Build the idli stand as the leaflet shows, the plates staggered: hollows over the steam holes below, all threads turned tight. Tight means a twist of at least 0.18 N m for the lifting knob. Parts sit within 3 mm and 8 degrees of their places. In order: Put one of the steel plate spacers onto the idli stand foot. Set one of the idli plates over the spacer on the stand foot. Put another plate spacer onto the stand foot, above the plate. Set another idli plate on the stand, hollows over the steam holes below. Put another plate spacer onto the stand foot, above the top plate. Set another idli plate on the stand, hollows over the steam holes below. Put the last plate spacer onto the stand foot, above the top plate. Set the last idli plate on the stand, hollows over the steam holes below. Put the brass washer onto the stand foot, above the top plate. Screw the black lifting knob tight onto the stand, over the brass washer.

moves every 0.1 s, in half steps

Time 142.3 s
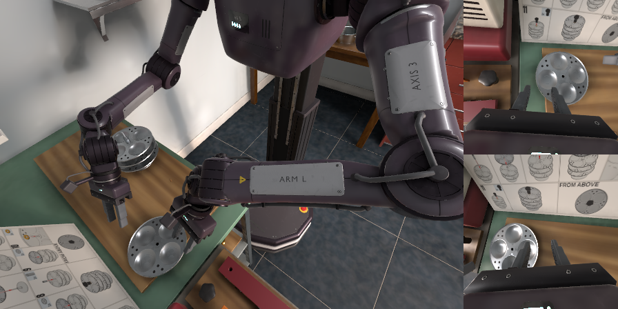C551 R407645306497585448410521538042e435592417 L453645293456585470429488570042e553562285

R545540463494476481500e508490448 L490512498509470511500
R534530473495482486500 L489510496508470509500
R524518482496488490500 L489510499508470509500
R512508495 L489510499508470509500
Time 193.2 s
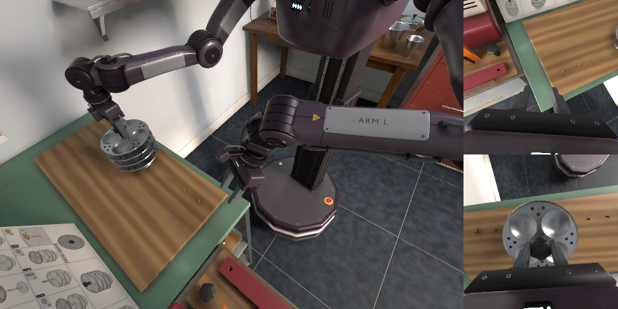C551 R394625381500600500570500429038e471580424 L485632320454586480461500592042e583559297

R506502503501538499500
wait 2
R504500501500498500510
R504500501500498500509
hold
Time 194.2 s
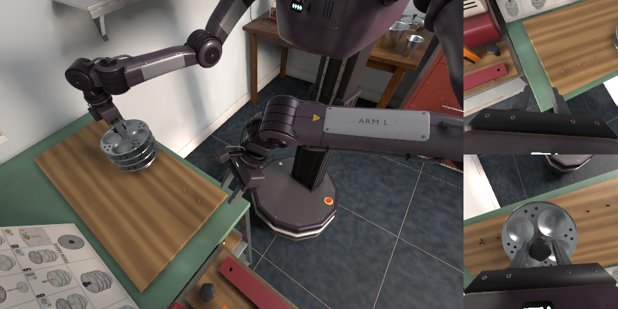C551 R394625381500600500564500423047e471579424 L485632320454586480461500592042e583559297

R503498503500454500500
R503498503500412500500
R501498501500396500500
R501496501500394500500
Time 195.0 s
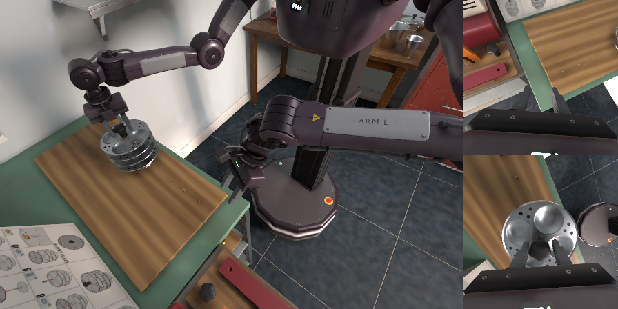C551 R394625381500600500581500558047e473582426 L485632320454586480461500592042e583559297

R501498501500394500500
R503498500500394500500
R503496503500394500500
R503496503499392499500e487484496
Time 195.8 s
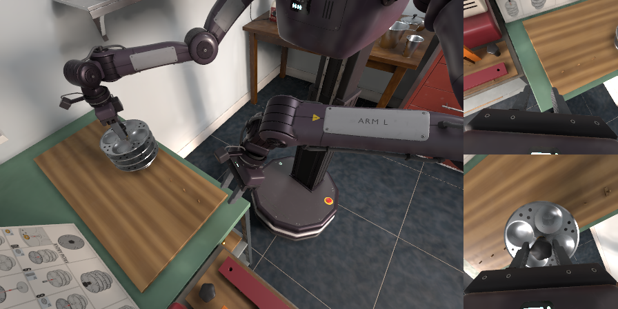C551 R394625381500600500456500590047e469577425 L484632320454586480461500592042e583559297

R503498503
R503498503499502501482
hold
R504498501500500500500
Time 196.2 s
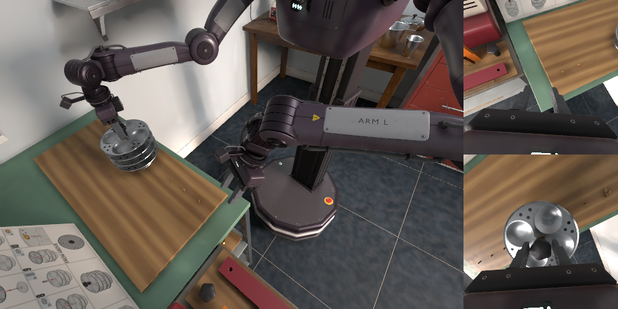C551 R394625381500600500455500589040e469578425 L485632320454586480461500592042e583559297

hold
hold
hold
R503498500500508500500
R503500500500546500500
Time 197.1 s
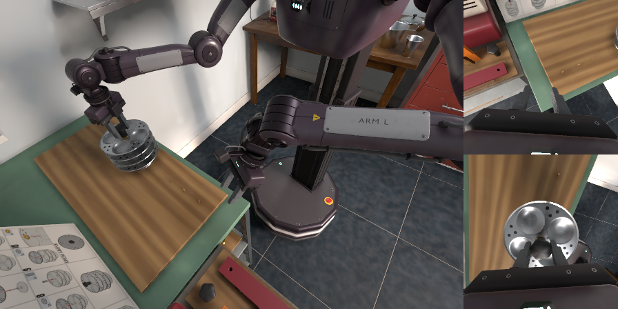C551 R394625381500600500530500595038e471580425 L485632320454586480461500592042e583559297

R504502501500608500500
R504502501500606500500
R504502501500608500500
R504502501500608500500
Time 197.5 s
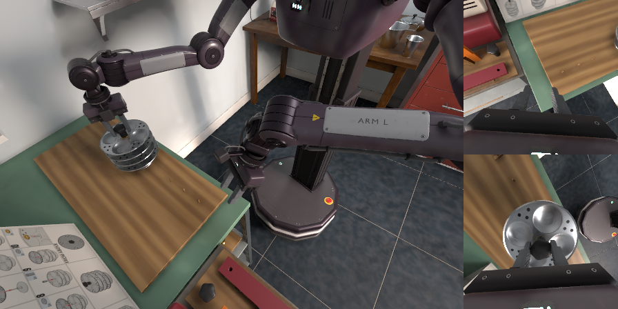C551 R394625381500600500591500542038e473582425 L484632320454586480461500592042e583559297

R504502501500608500500
R504502501500608500500
R504502501500608500500
R504502501500608500500
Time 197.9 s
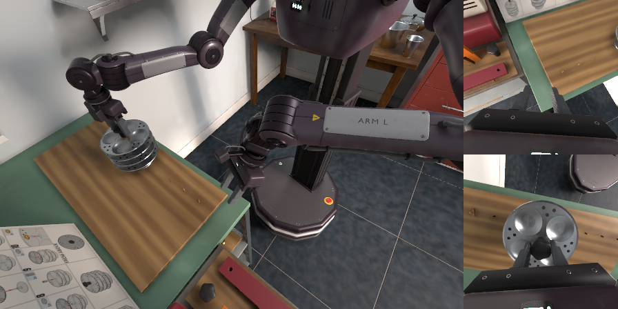C551 R394625381500600500588500452038e472581425 L484632320454586480461500592042e583559297

R506502503500600500510e489478482
R506502503500560500509
R506502503501520499500
hold
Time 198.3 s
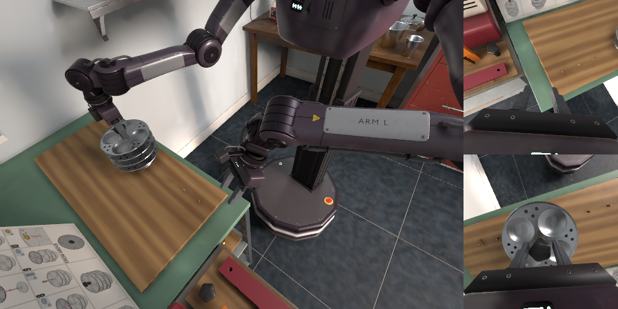C551 R394626381500600500564500423047e471579423 L484632320454586480461500592042e583559297

R501498501500492500500
R501498501499454501500
R503496503499412501500
R503496503500396500500
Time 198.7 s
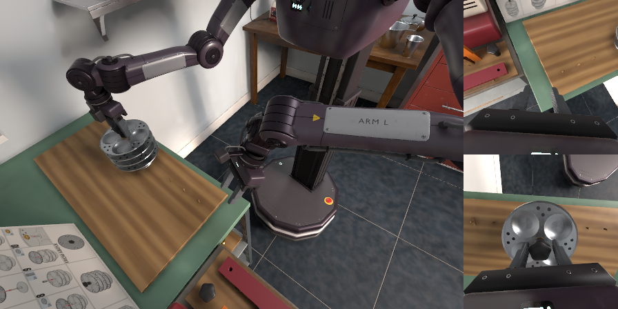C551 R394625381500600500591500459047e472580424 L485632320454586480461500592042e583559297

R501498501500392500500
R501498501500392500500
R503498503500394500500
R504498501500394500500
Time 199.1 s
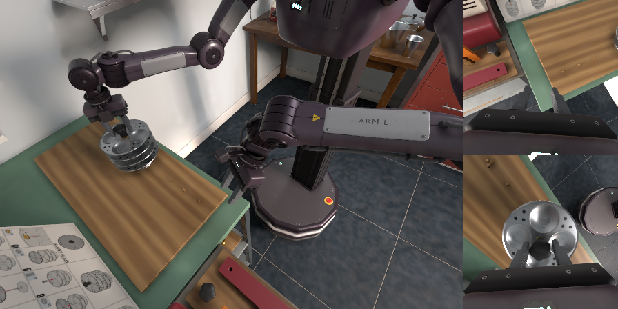C551 R394626381500600500592500540047e473582426 L485632320454586480461500592042e583559297

R504498501500394500500
R501498501500394500500
R501498501499394499500
R501498501499394499500
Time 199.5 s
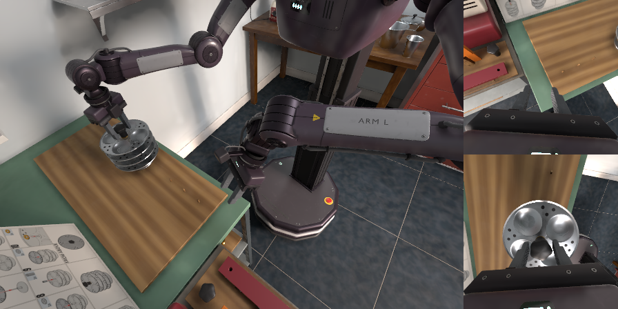C551 R394626381500600500542500591047e472581425 L485632320454586480461500592042e583559297

R501496501499394501500
R503496503499394501500
R504498501500400500500e483482498
R504498501500438500500
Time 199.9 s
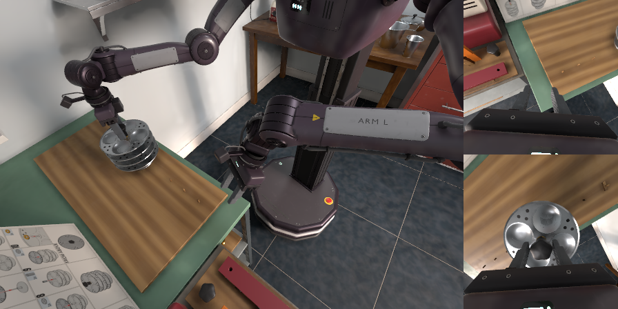C551 R394625381500600500458500591047e469578425 L485632320454586480461500592042e583559297

hold
hold
R503498503500500500482
hold
hold
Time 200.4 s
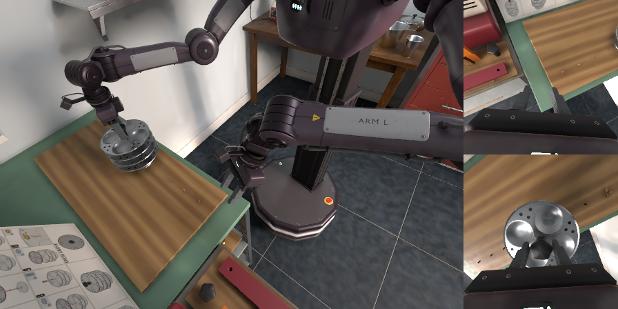C551 R394625381500600500455500589043e469578425 L485632320454586480461500592042e583559297

hold
hold
hold
R503496500500508500500
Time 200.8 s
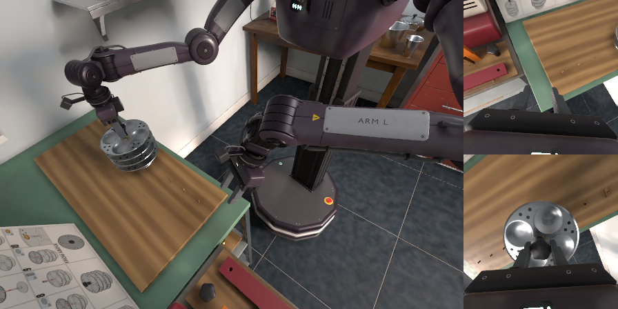C551 R394625381500600500455500590038e469578425 L484632320454586480461500592042e583559297

R503498500500548500500
R503498500500588500500
R503500500500604500500
R503500500500608500500
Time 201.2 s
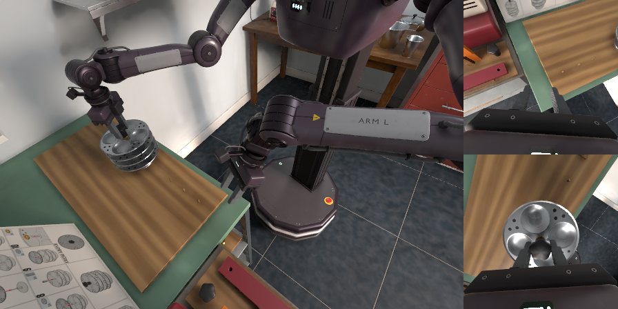C551 R394625381500600500510500600038e471580425 L485632320454586480461500592042e583559297

R503500500500608500500
R501500501500608500500
R503500503500606500500
R503500503500606500500
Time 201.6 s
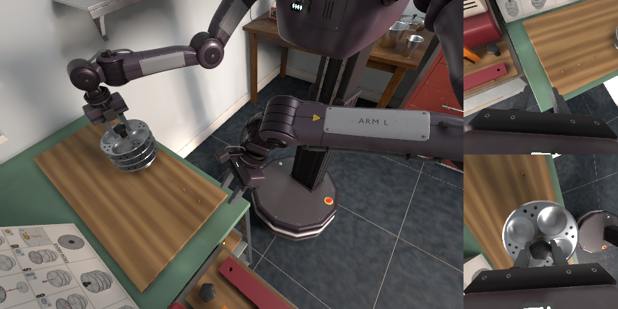C551 R394626381500600500586500551038e472582425 L485632320454586480461500592042e583559297

R503500503500606500500
R503500503500606500500
R504500501500608500500
R504500501500608500500
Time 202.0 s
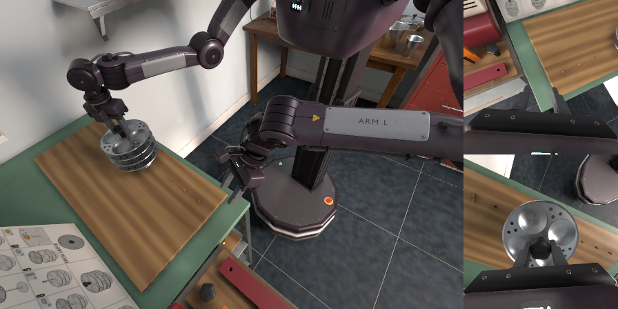C551 R394626381500600500596500470038e472581425 L484632320454586480461500592042e583559297

R504500501500606500500e489480485
R506500503500598500500
R506500503500560500500
R506500503500520500500
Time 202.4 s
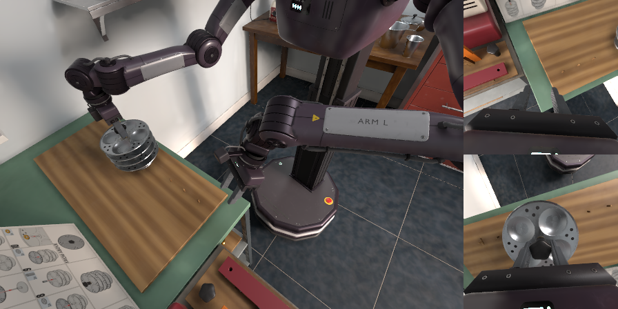C551 R394626381500600500563500423038e471579424 L484632320454586480461500592042e583559297

hold
hold
R506500503500498500510
R506500503500498500509
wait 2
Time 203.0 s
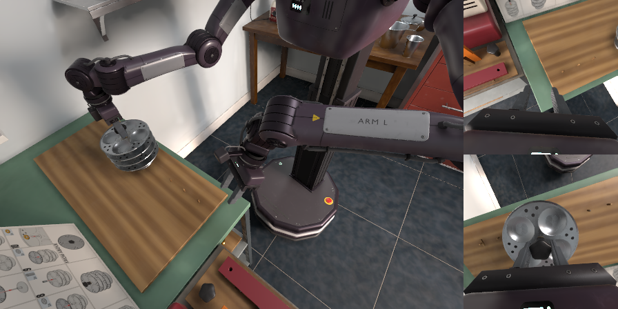C551 R394626381500600500563500422041e471579424 L484632320454586480461500592042e583559297

hold
R503498500
R503498500500474500500
R501498501500430500500
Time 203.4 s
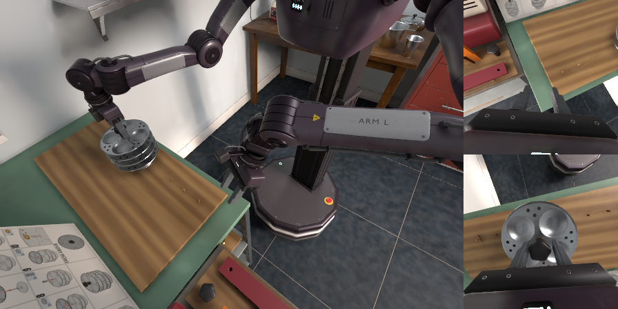C551 R394626381500600500569500428047e471579424 L485632320454586480461500592042e583559297

R500498503500400500500
R501498501500392500500
R503498503500392500500
R504498501500394500500
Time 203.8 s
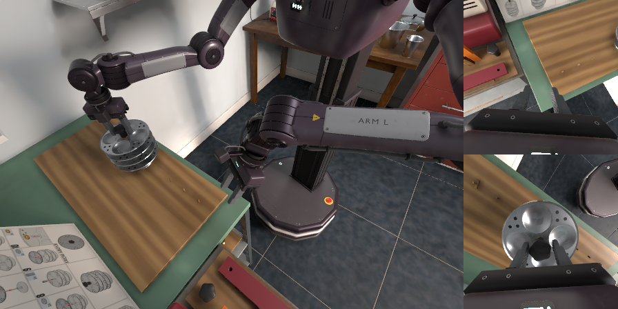C551 R394626381500600500600500500047e473581425 L485632320454586480461500592042e583559297

R503496500500394500500
R501496501499394499500
R501498501497394500500
R503498503499392501500
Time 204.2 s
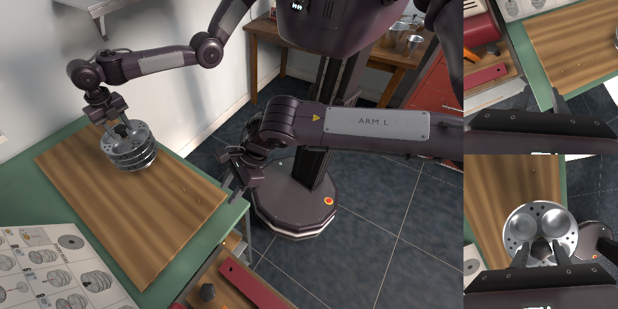C551 R394626381500600500568500574047e472581425 L485632320454586480461500592042e583559297

R503498503500392500500
R503496503500394500500
R503496500500394500500e486484498
R503498500500394500500
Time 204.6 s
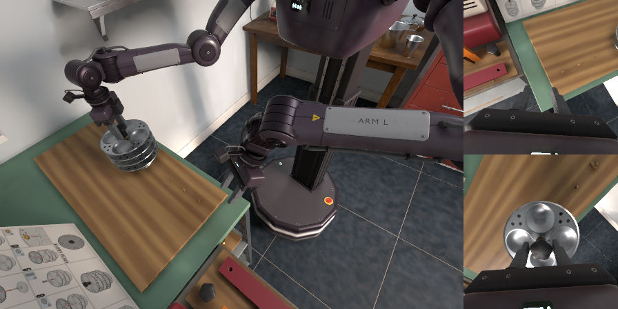C551 R394626381500600500480500598047e470579425 L484632320454586480461500592042e583559297

R503498503500418500500
R503496503499462499500
hold
hold
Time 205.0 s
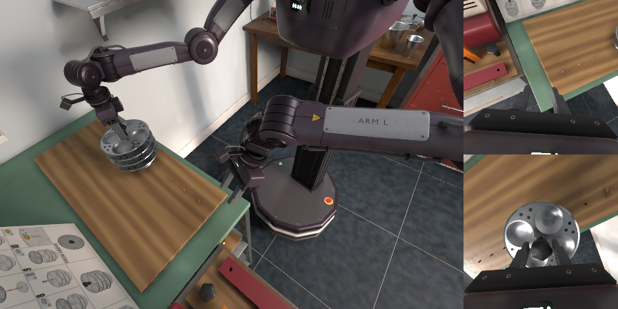C551 R394625381501600500455500589047e469577425 L484632320454586480461500592042e583559297

R503498503499502501482
hold
R504498501500500500500
R503498500
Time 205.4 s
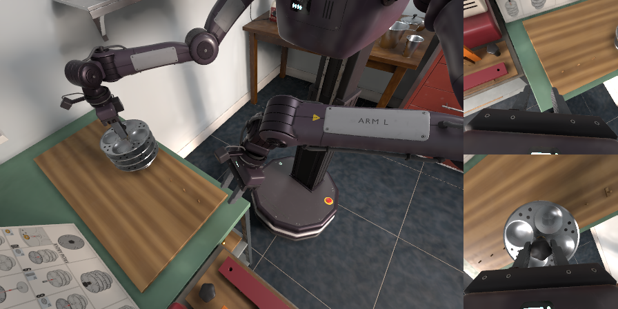C551 R394626381500600500455500589038e469578425 L485632320454586480461500592042e583559297

hold
hold
R503498500501526501500
R503500500501570501500
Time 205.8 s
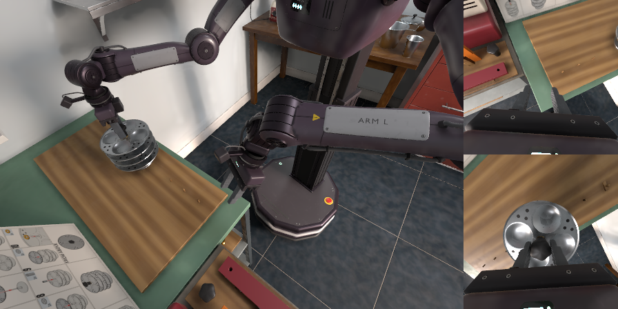C551 R394626381500600500470500595038e469578425 L485632320454586480461500592042e583559297

R503500500500598500500
R503502500500608500500
R503502500500608500500
R501502501500608500500
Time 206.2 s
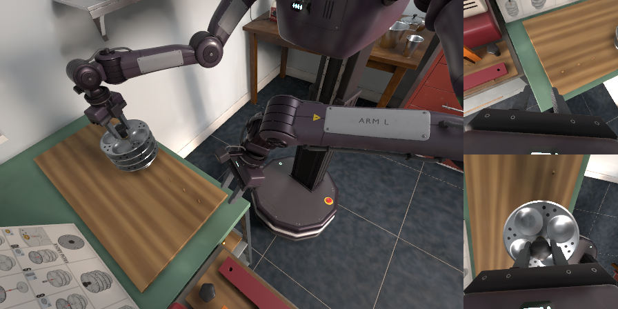C551 R394626381500600500548500587038e472581425 L485632320454586480461500592042e583559297

R503502503500608500500
R503502503500608500500
R504502501501608499500
R504502501501608499500
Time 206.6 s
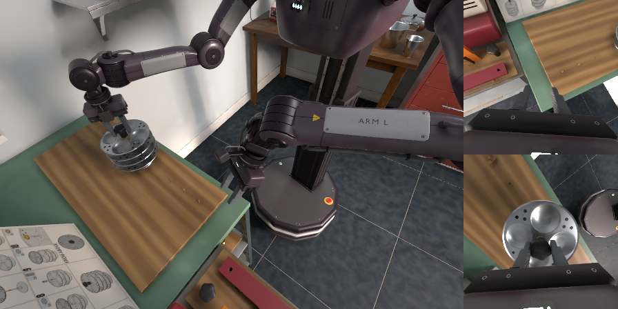C551 R394626381500600500594500533038e473582426 L485632320454586480461500592042e583559297

R504502501500610500500
R504502501499610499500
R504502501499608499500
R506502503501608499500e489478482
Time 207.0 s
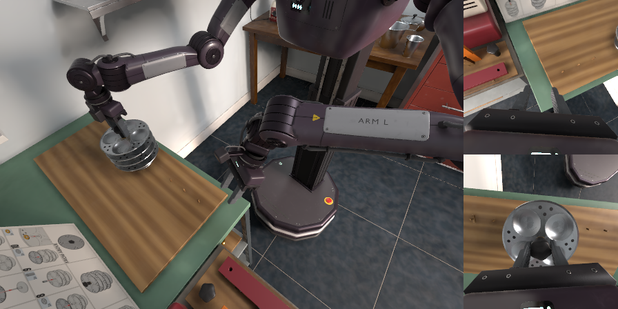C551 R393626381499600500582500443038e472581425 L484632320454586480461500592042e583559297

R506502503501584499510
R506502503500538497509
hold
hold
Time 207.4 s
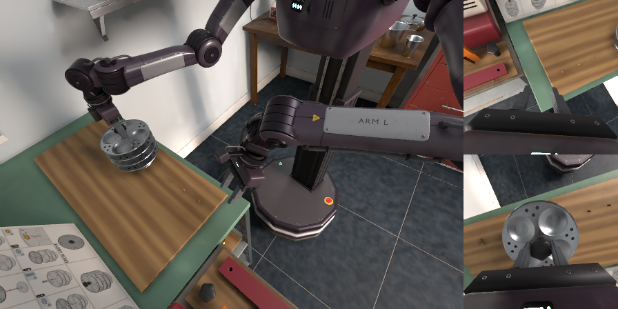C551 R393626381500600500564500423038e471579423 L484632320454586480461500592042e583559297

R506502503500500500500
hold
R501498501500476500500
R501498501499432499500
